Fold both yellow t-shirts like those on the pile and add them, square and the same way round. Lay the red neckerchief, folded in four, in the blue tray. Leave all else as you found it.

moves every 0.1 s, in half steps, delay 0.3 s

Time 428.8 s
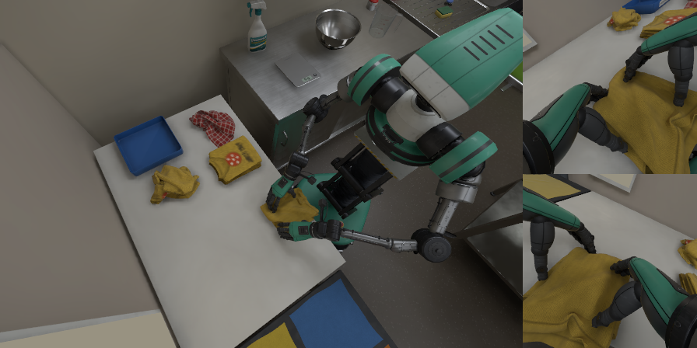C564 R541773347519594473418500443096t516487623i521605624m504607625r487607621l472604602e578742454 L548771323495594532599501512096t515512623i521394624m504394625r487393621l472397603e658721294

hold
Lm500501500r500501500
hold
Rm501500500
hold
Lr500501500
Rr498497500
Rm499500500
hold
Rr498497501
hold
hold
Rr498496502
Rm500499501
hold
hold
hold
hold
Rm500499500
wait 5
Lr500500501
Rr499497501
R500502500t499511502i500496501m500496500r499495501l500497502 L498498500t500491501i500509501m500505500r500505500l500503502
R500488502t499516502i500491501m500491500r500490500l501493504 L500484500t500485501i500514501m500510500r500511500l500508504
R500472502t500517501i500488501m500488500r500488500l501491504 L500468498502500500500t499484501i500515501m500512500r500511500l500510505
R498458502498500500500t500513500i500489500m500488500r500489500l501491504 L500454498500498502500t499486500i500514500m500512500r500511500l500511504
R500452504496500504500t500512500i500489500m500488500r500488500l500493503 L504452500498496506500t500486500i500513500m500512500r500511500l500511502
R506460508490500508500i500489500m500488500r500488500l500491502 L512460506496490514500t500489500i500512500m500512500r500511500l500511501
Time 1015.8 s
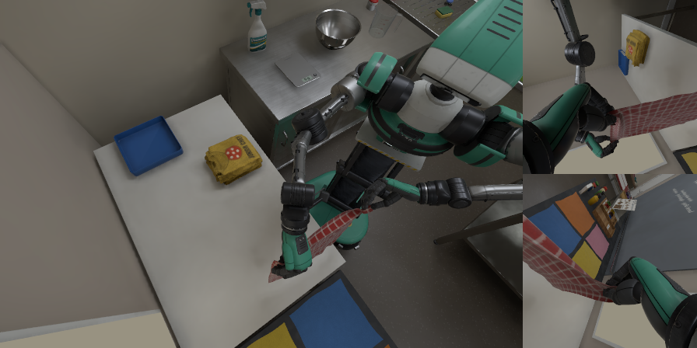C564 R528680271464591480549501413000t514541625i519550625m504547625r487547621l472549610e548668374 L588677313428549452556501417000t513459625i521451625m504452626r488453622l473451609e712620311

hold
hold
hold
hold
hold
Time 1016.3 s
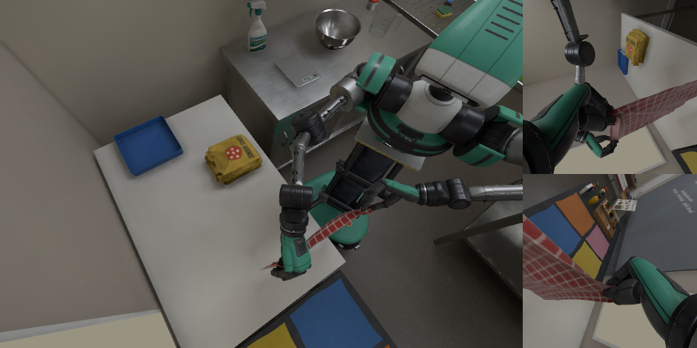C564 R527680271464591480549501413000t514541625i519550625m504547625r487547621l472549610e548668374 L587678313428550452556500417000t513459625i521451625m504452626r488453622l473451609e712620311

hold
hold
hold
hold
hold
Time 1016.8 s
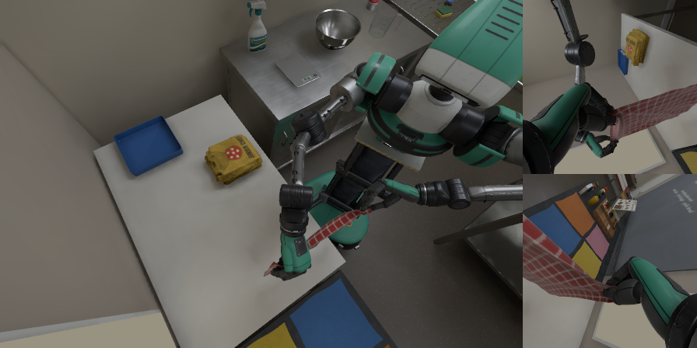C564 R527681271464591480549501413000t514541625i519550625m504547625r487547621l472549610e548668374 L587678313428550452556500417000t513459625i521451625m504452626r488453622l473451609e711620311

hold
hold
hold
hold
hold
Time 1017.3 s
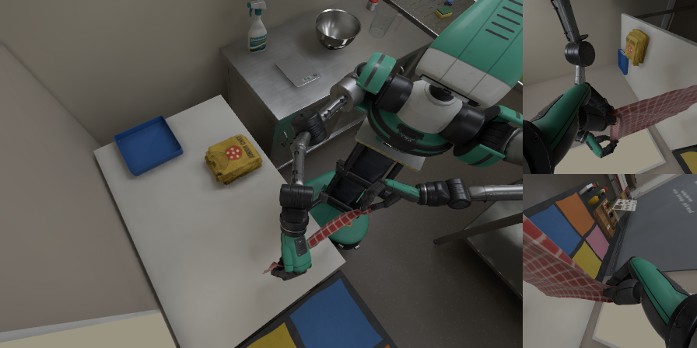C564 R527681271464591480549501413000t514541625i519550625m504547625r487547621l472549610e548668374 L587678313428550452556500417000t513459625i521451625m504452626r488453622l473451609e711620311

hold
hold
hold
hold
hold
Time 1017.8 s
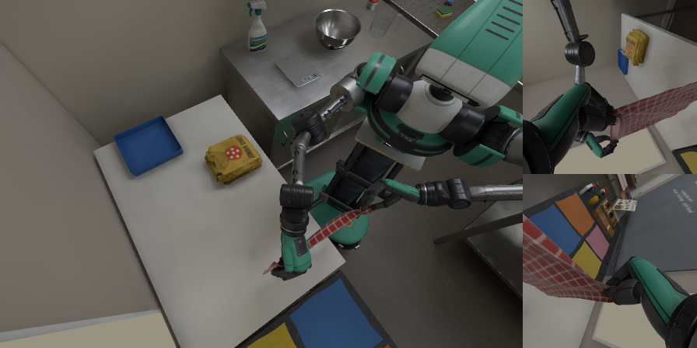C564 R527680271464591480549501413000t514541625i519550625m504547625r487547621l472549610e548668374 L587678313428550452556500417000t513459625i521451625m504452626r488453622l473451609e711620311

hold
hold
hold
hold
hold
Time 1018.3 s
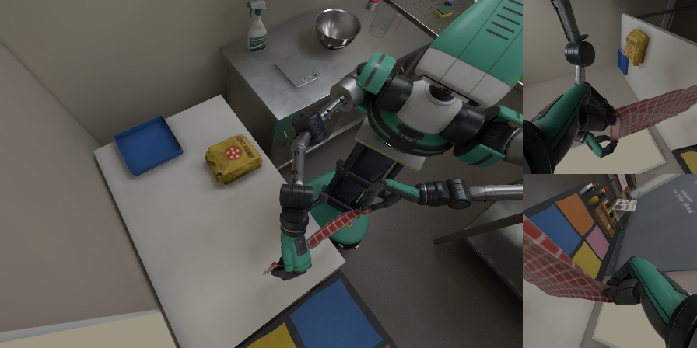C564 R527680271464591480549501413000t514541625i519550625m504547625r487547621l472549610e548668374 L587678313428550452556500417000t513459625i521451625m504452626r488453622l473451609e711620311

hold
hold
hold
hold
hold
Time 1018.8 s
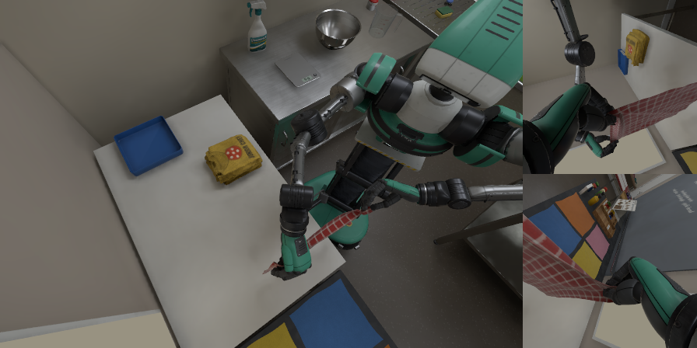C564 R527680271464591480549501413000t514541625i519550625m504547625r487547621l472549610e548668374 L587678313428550452556500417000t513459625i521451625m504452626r488453622l473451609e711620311

hold
hold
R502500500 L502502500
R502502502 L502504502
R504506504 L504510504
R504508506 L504514504
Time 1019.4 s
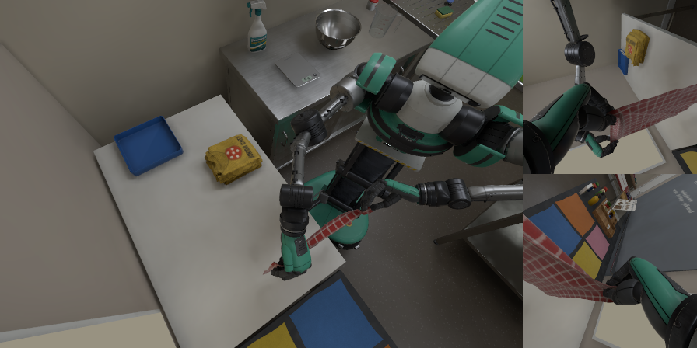C564 R527680271464591480549501413000t514541625i519550625m504547625r487547621l472549610e548668374 L587678313428550452556501417000t513459625i521451625m504452626r488453622l473451609e711620311

R506512506 L504520508
R508516508 L506526508e484484511
R510520510 L506530508e484490505
R508524512 L506534510e480494503
R504526512500502500500 L504538512e474494501
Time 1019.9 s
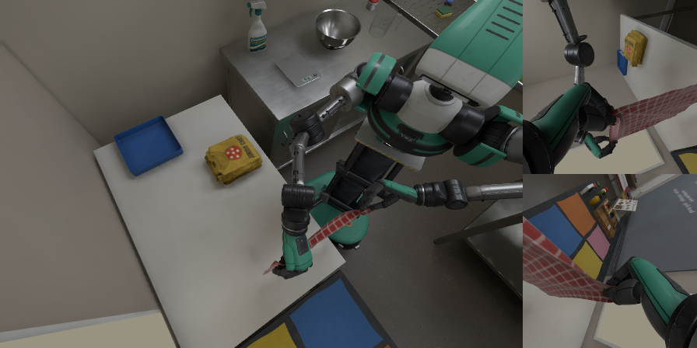C564 R528683272464591480549501413000t514541625i519550625m504547625r487547621l472549610e546671376 L588682314428550452556500417000t513459625i521451625m504452626r488453622l473451609e708616314

R500530512 L500540512498500500500e470498497
R494532514 L494538514e466500493
R493536516 L491538516e462504491
R489536520 L489536520e460506491
R487536522 L487536522e458510491
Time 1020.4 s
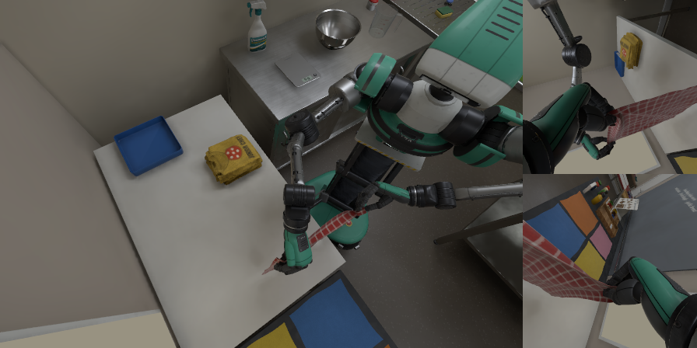C564 R529690275464591480548500412000t514541625i519550625m504547625r487547621l472549610e544678381 L588692317428549451556500417000t513459625i521451625m504452626r488453622l473451609e701615313

R485536525 L485536525e458512489
R485534525 L485532527e460516487
R485532525 L485530527e462518487
R485530525 L485530527e462520489
R483532527 L483530527
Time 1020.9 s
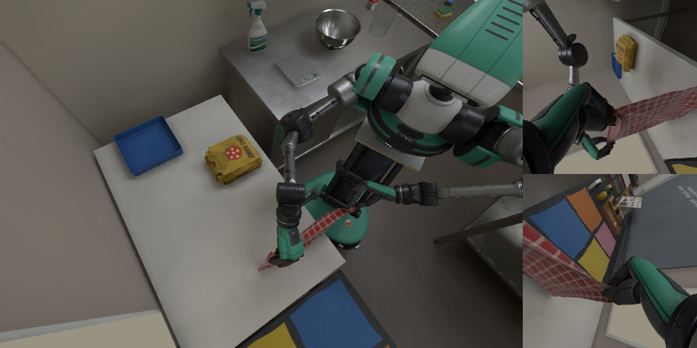C564 R526699281464591480548500412000t514541625i519550625m504547625r487547621l472549610e541683386 L585701322428549451556500417000t513459625i521451625m504452626r488453622l473451609e692617311

R483530529 L483528527
R483528529 L483528529
R481528529 L483528531
R483528529 L483528531
R483528531 L483528529e464530491
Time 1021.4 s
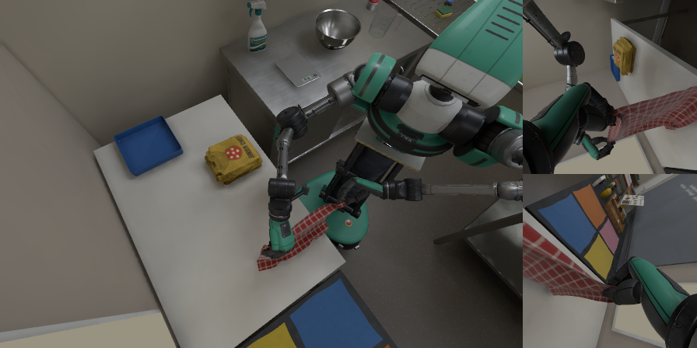C564 R521707287464591480548500412000t514541625i519550625m504547625r487547621l472549610e538688394 L580709329428549451556500417000t513459625i521451625m504452626r488453622l473451609e681621309

R483528531 L483528527e471540483
R481528529 L483528529e471542485
R481528529 L483528529e474540487
R483528529 L483528529e474544489
R483528529 L483528529e476546489
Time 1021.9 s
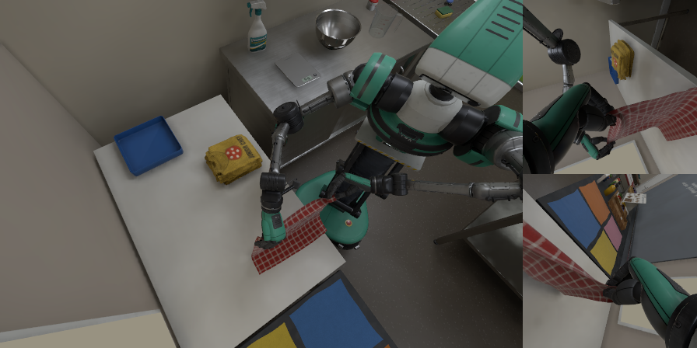C564 R515716296464591480548500412000t514541625i519550625m504547625r487547621l472549610e536693404 L575718337428549451556500417000t513459625i521451625m504452626r488453622l473451609e668629307

R483528529502498500500 L483528529e476552489
R483528529 L485528529e480550489
R481528529 L485528527e478554493
R483530529 L483530529e480556493
R483528529 L483528529e480556497
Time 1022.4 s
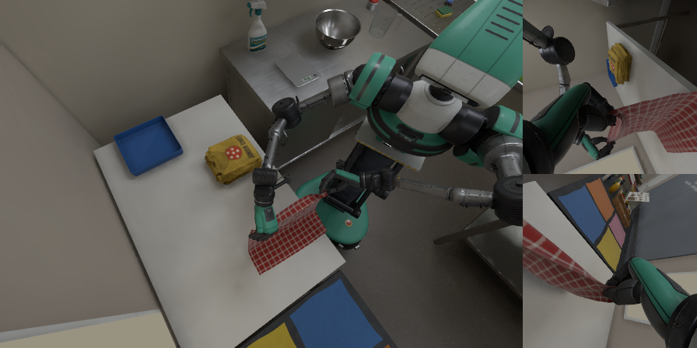C564 R511723303464591481549500413000t514541625i519550625m504547625r487547621l472549610e535695411 L570725344428549451556500417000t513459625i521451625m504452626r488453622l473451609e662642305

R483530529 L485530529e482556499
R483528527 L485528527e486554498
R483528527 L485528527e490560498
R483518525 L485522525e492552500
R487524522 L489524522e492548502
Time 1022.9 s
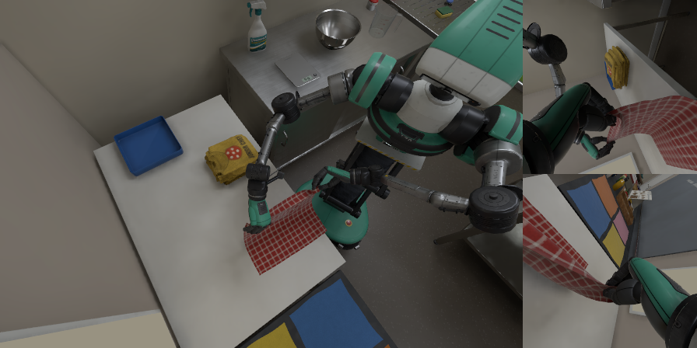C564 R506732311465592481549500413000t514541625i519550625m504547625r487547621l472549610e535698419 L565734352428550451556500417000t513459625i521451625m504452626r488453622l473451609e657656304

R491520518 L491520518e492538504
R490514514 L490512514e494528504
R492512512 L492510512e498528502
R494508508 L496508508e502524500
R498502504 L498504504e506520498
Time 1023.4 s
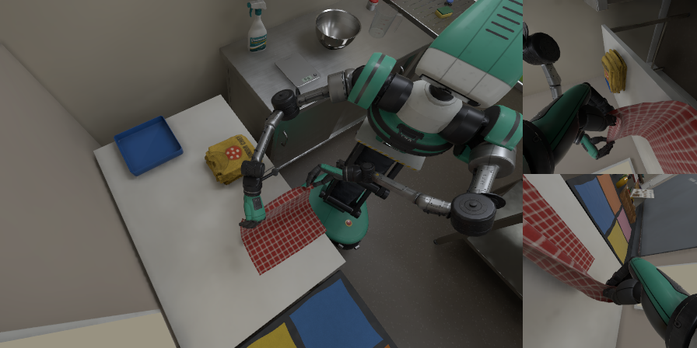C564 R502737316464591481548500413000t514541625i519550625m504547625r487547621l472549610e535698423 L562739357428549451556500417000t513459625i521451625m504452626r488453622l473451609e654667304

R500500502 Le506512498
hold
hold
hold
hold
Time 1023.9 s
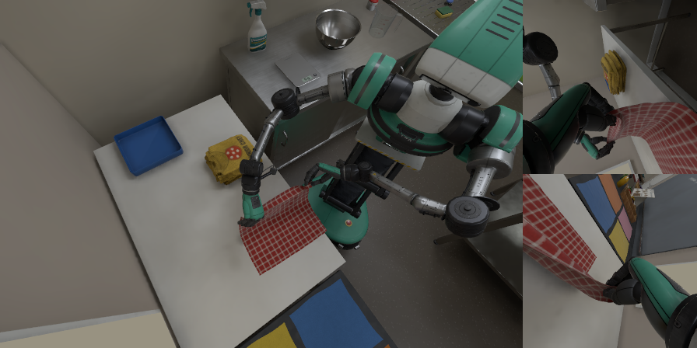C564 R501738318464591481548500412000t514541625i519550625m504547625r487547621l472549610e535698424 L561740358428549452556500417000t513459625i521451625m504452626r488453622l473451609e655672304

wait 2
R502498496 L502500498
R502500492 L506502492e516514491
R504500486498502500500 L509502484502500500500e533528483
R507500480498502502500 L513502476504500502500e543534481
R513502474498502502500 L517502467e551532478
R515506467498502504500 L519506463504500504500
R519510463500502506500 L521508459510500506500
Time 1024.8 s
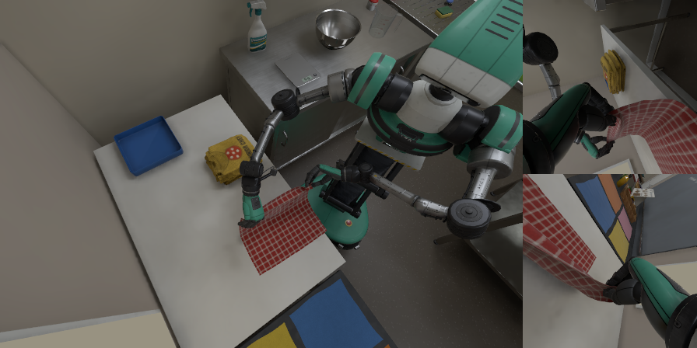C564 R502738315464591480548500412000t514541625i519550625m504547625r487547621l472549610e536699422 L562740356428550452556501417000t513459625i521451625m504452626r488453622l473451609e661676302

R521510461500502508500 L521510457514500510500
R521516461502502508500 L521514459516500511500
R521520463502502510500 L521518463516500511500
R519520467502502510500 L519518467516500511500
R515520471502502508500 L515518473516500511500
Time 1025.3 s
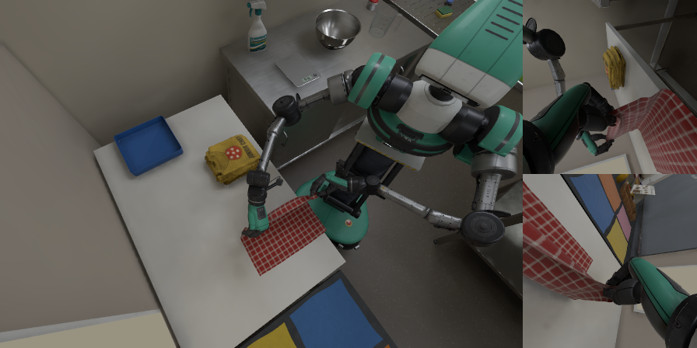C564 R507741306460590481546502411000t514541625i519550625m504547625r487547621l472549610e538701415 L567742346425549456556511418000t513459625i521451625m504452626r488453622l473451609e678686297

R513520476502502506500 L511518478516500511500
R511520478502502506500 L509518480516500511500
R509518482500502506500 L509516484514500510500e555568544
R509516484500500506500 L506510494512502510500e550578558
R508514488500500506500 L502508496510502510500e553598590
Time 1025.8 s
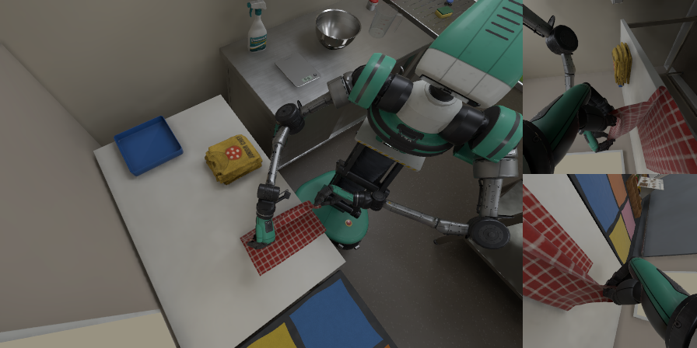C564 R511746299453587484544507411000t514541625i519550625m504547625r487547621l472549610e540703408 L571747338420548464553529420000t514460625i521451625m504452626r488453622l473451609e696703303

R506514488502502504500 L498508498510500508500e546614629
R504510490502502504500 L506512488508498506500e537606653
R506512492 L513520484508496504500e524570621
R506514490500500504500 L513518484508498506500
R506518486502502506500 L507514484512500510500
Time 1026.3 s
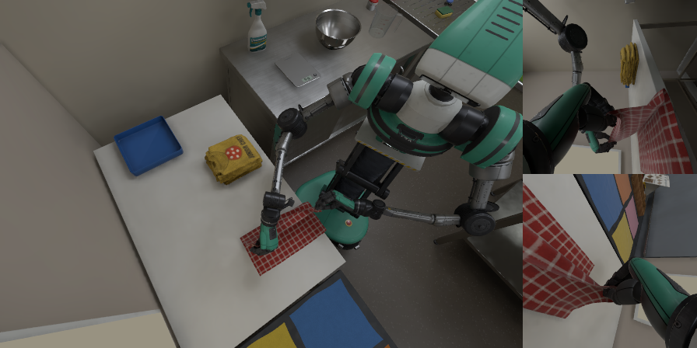C564 R513750295449585486542510410000t515541625i519550625m504547625r487547621l472549610e542704404 L571750336416545470550542424000t514460625i521451625m504452626r488453622l473451609e707727329

R507524482502502506500 L507520484514500512500
R511528480502502508500 L509522484516498511500
R509528482502502508500 L509522484516498509500
R511526484502502508500 L509522484516500509500
R510524486502502506500 L507520484514500510500
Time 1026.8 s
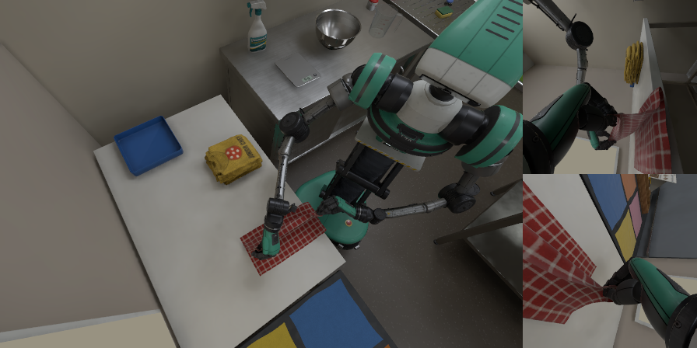C564 R515755291446583488541513410000t515541625i519550625m504547625r487547621l472549610e545706400 L574755332413542474547553429000t514460625i521451625m504452626r488453622l473451609e707735346

R506520488502502506500 L508518488512500508500
R504516490 L506514492508500506500
R504512494500500504500 L504508494506500504500
R504506496 L502506498504500502500
L502502498
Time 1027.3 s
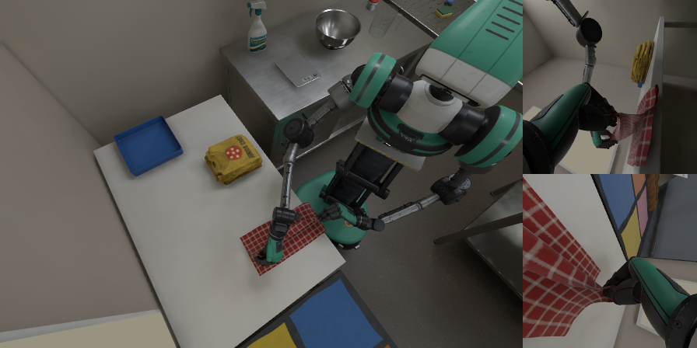C564 R517762288441580491539518409000t515541625i519550625m504547625r487547621l472549610e549707395 L577760328410538479542565437000t514460625i521451625m504453626r488453622l473451609e704737352

hold
hold
hold
hold
hold
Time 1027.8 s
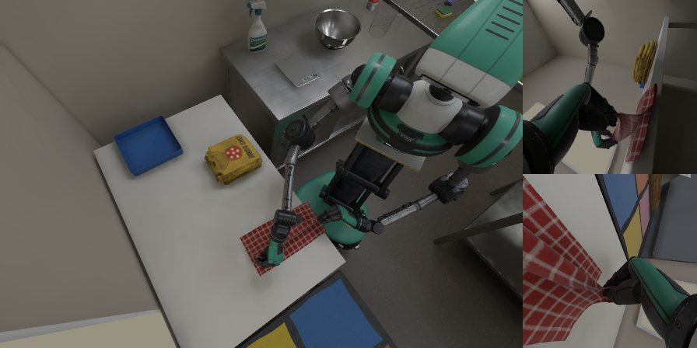C564 R517763287440579491538518409000t515541625i519550625m504547625r487547621l472549610e549708394 L577761327409537480541567438000t514460625i521451625m504453626r488453622l473451609e704737353

R498498502 L500498504498500498500
R496496504 L496496508496500496500
R496490506500500498500 L492492512492500494500
R494486510500500496500 L491488516488498492500
R492482514500498496500 L489484522484498489500
R491480516500498496500 L485482527482500487500
R491480516498498494500 L485480527482500487500
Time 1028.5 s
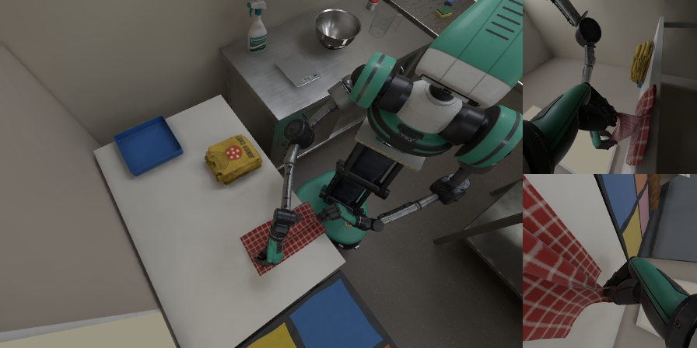C564 R517762288441580490538518409000t515541625i519550625m504547625r487547621l472549610e549707395 L576761329411539478543563435000t514460625i521451625m504453626r488453622l473451609e704737352

R491482518498500494500 L485480527482500489500
R493482518498500496500 L485480527484500489500e498474432
R491482516500498496500 L487480524484500489500e492470426
R490482514500498496500 L487480524484502491500e489482456
R490484514498498496500 L487480524484502491500e486506508
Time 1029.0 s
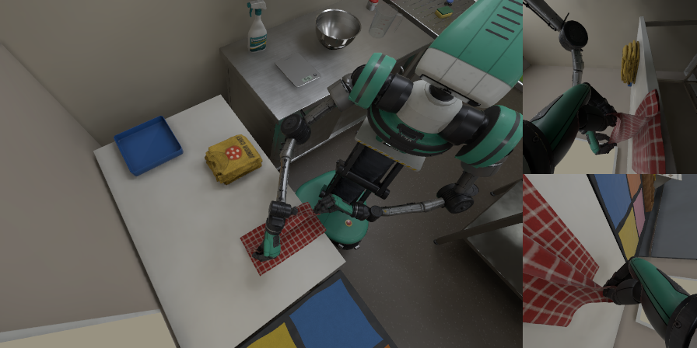C564 R514756293445582489540514410000t515541625i519550625m504547625r487547621l472549610e545706401 L571756336416545469551544426000t514460625i521451625m504452626r488453622l473451609e706732338

R493484516498498496500 L487480526484500491500e484524549
R491482520498498496500 L487480524484500489500
R491482518498498496500 L485480525482500487500
R491484516498498496500 L485480521484498489500
R492488512500498496500 L489484516486498490500
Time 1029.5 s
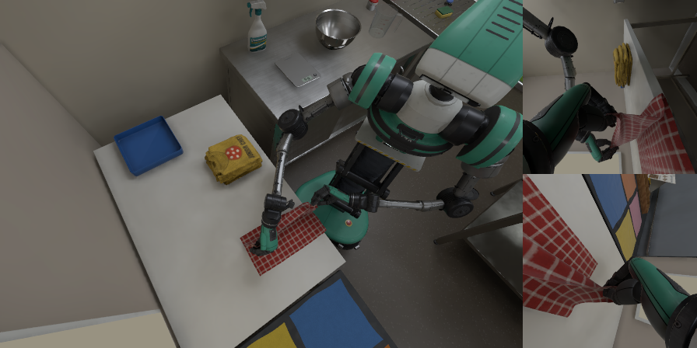C564 R512753296448584487542512410000t515541625i519550625m504547625r487547621l472549610e543705405 L568751342420547464553530421000t514459625i521451625m504452626r488453622l473451609e703732337

R494492510 L494488510490500494500
R496494506500500498500 L498492506494500496500
hold
hold
hold
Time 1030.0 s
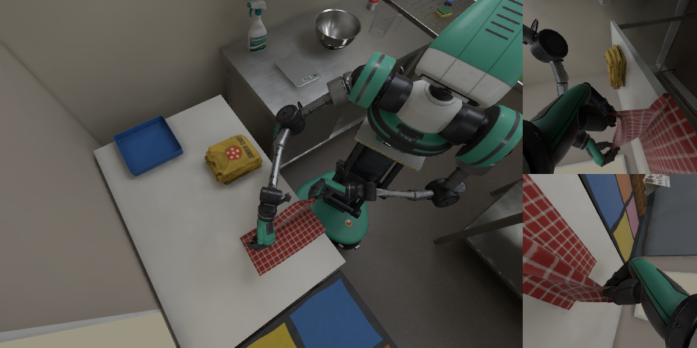C564 R510749300450585485544510411000t515541625i519550625m504547625r487547621l472549610e541704409 L565747346424549457555515418000t513459625i521451625m504452626r488453622l473451609e698736348

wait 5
R502500498 L500500498502500500500
R502504496 L502504496504500502500
R504508492502500504500 L506510492506500504500
R508512488504502506500 L508514488510500508500
R511514484506502506500 L511518484514500510500
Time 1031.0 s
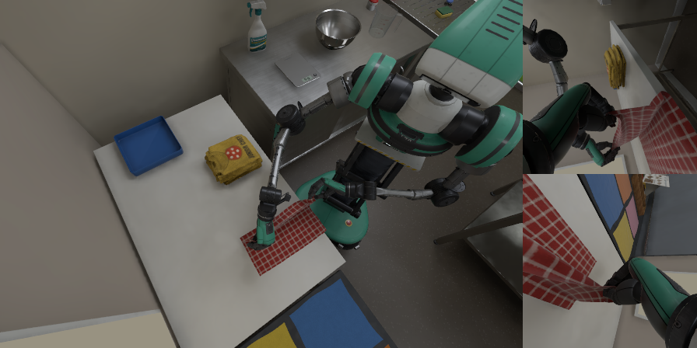C564 R510749300451586485544509410000t515541625i519550625m504547625r487547621l472549610e541704409 L565747346424549457556515418000t513459625i521451625m504452626r488453622l473451609e697736349

R511518482506502508500 L513522480516500511500
R511520478506502510500 L513522480518502513500e521468419
R511522478506504510500 L511522480521502515500e510438374
R509520482506502508500 L509522478518500511500e485408348
R508516486504502508500 L515526471516496507500e470400365
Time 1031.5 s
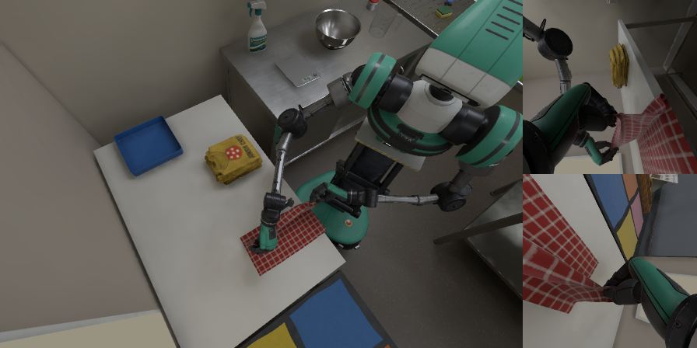C564 R512753296446583490542516410000t515541625i519550625m504547625r487547621l472549610e543705403 L568752342420547463554529421000t514459625i521451625m504452626r488453622l473451609e703732338

R508514490504500508500 L517522475514498508500e471418409
R508516490504500508500 L517520477516500509500
R510518486506502510500 L515520479520502511500
R511522484508502512500 L515524481522502513500
R511522484508502512500 L515524479522500513500
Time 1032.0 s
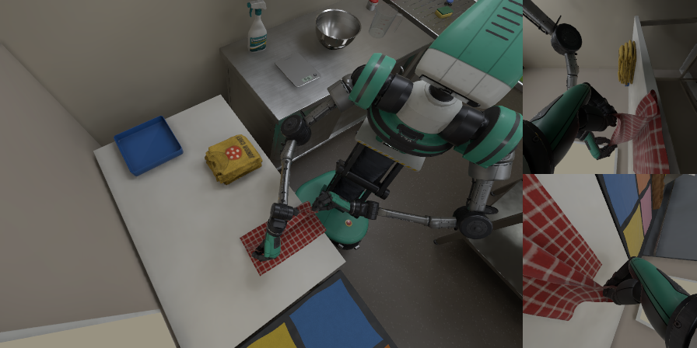C564 R514758292440579495539523411000t515541625i519550625m504547625r487547621l472549610e546706397 L571757336416544469551546427000t514460625i521451625m504452626r488453622l473451609e698712310

R509524484508502512500 L515524479522500513500
R508522486506500512500 L513524482522500513500
R510522486506500514500 L513524482522500513500
R510524486508500514500 L513524482522500513500
R510524486508500514500 L513520484520500513500
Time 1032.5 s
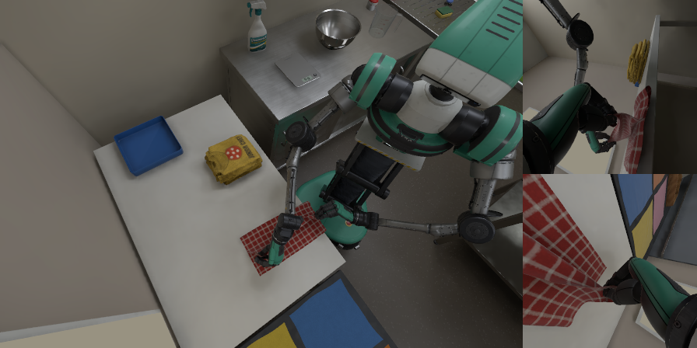C564 R517764288432573501535533412000t515541625i519550625m504547625r487547621l472549610e551706389 L575763331410538479543565437000t514460625i521451625m504452626r488453622l473451609e693710308

R506522488508500512500 L514518486518498513500
R506518492506500510500 L510516488516498511500
R506514494504500508500 L506514490514500508500
R504512496502500506500 L504508494510500506500
R500508498502500504500 L504504496
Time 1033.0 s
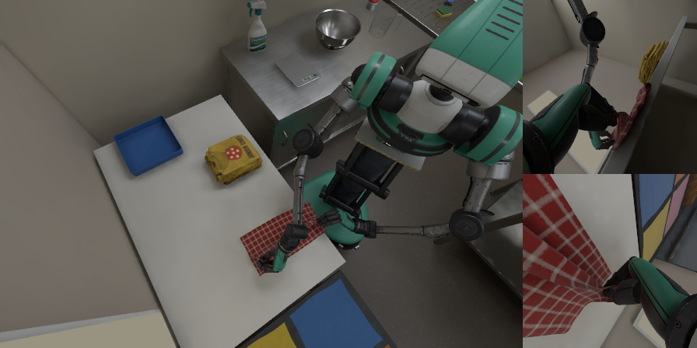C564 R519770285424565506530543415000t515541625i519550625m504547625r487547621l472549610e558706382 L578768326406530485534581451000t514460625i521451625m504452626r488453622l473451609e689714312

L502502498502500502500
hold
hold
R500500500
hold
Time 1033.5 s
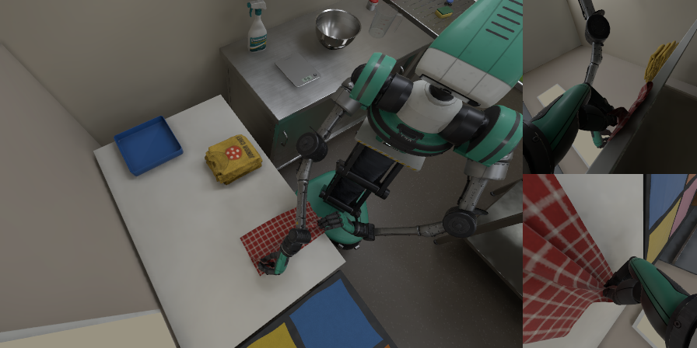C564 R520772284422562507529546416000t515541625i519550625m504547625r487547621l472549610e560706380 L578770325405527487530585456000t514460625i521451625m504453626r488453622l473451609e688716313

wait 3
R500498498 L502498498502500502500
R502500496 L504498496504500502500
R504500496500498502500 L506498494506500504500
R504500496 L508496492506500506500
R504500496 L506496494506500506500
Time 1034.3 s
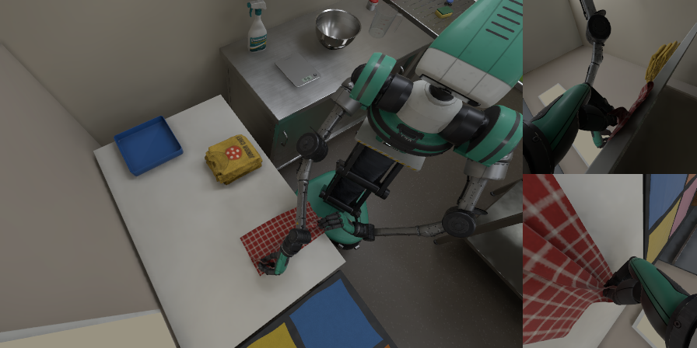C564 R520772284422562507529546416000t515541625i519550625m504547625r487547621l472549610e560706379 L579770324404526487529586457000t514460625i521451625m504453626r488453622l473451609e688716314

R502500496 L504498496504498504500
L504498498
L502500498502500500500
hold
hold
